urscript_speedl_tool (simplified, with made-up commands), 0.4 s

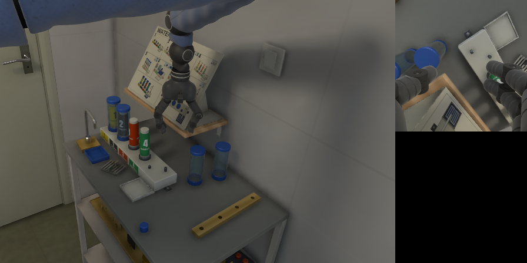R -22 573 996, 0 100 0, -100 0 -3, 71, tips 0 -47 177, 15 46 178, -15 46 179. Base. Camera 814, 4 51 86, 100 -8 0

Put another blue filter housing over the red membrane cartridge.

speedl(in_tool([0.016, -0.080, 0.033, 0.00, 0.00, -0.71]), a=5)
rq_move(136)
set_thumb([0.000, 0.000, 0.000])
set_index([0.000, 0.000, 0.000])
set_middle([0.000, 0.000, 0.000])
set_base([0.000, 0.000, 0.000])
